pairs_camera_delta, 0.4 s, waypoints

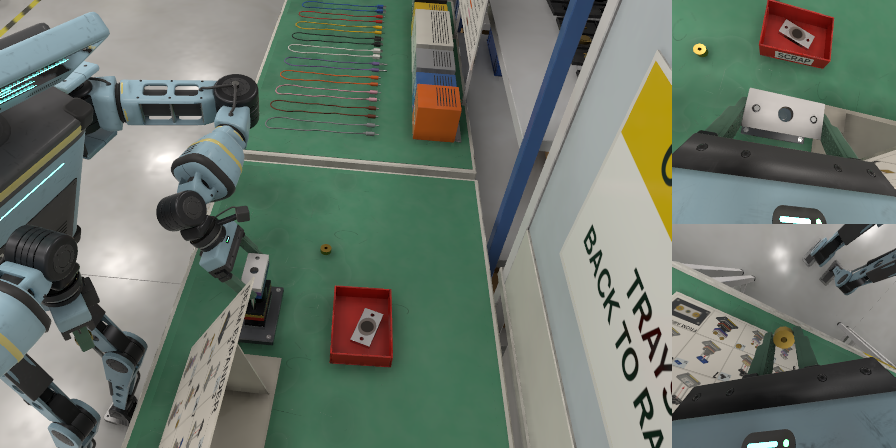R -426 188 941, -4 71 70, -57 -60 57, 27. L -169 105 1156, 57 62 54, -9 70 -71, 92. Base. Camera 1041, 4 -71 -71

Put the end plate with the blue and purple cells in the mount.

R: position x=+0 y=-1 z=+0 rotation rx=-0.1 ry=+0.1 rz=+0.1 grip=-5 | L: position x=-1 y=+5 z=+5 rotation rx=+0.1 ry=+0.0 rz=+0.1 grip=-12 | base forward=+0 left=+0 turn_left=+0.0
